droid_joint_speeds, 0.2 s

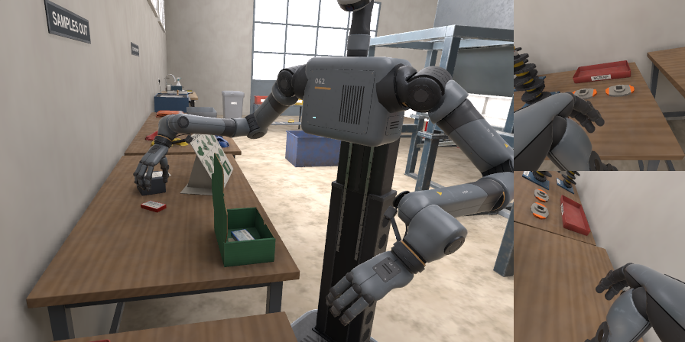R joints -12 47 15 104 63 -64 -25, 474 -490 164, 1 0 -100, 94 33 0, 76, tips 17 1 124, 28 93 125, 6 93 125, -17 93 121. L joints -17 48 -7 119 61 -48 12, 450 279 126, -7 -42 -91, -99 17 0, 60, tips 16 -9 123, 27 -84 125, 6 -85 125, -16 -85 121. Torso joints 791. Base. Camera 978 538 563, -67 -68 -30, -72 69 4

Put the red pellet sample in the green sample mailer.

[0.04, 0.08, 0.16, -0.66, 0.41, 0.09, -0.72, 0.21, 0.000, 0.000, 0.000, 0.000, 0.000, 0.000, 0.000, 0.000, 0.000, 0.000, 0.000, 0.000, 0.00, 0.00, 0.00, 0.00, 0.00, 0.00, 0.00, 0.38, 0.000, 0.000, 0.000, 0.000, 0.000, 0.000, 0.000, 0.000, 0.000, 0.000, 0.000, 0.000, 0.000, 0.000, 0.000, 0.00]
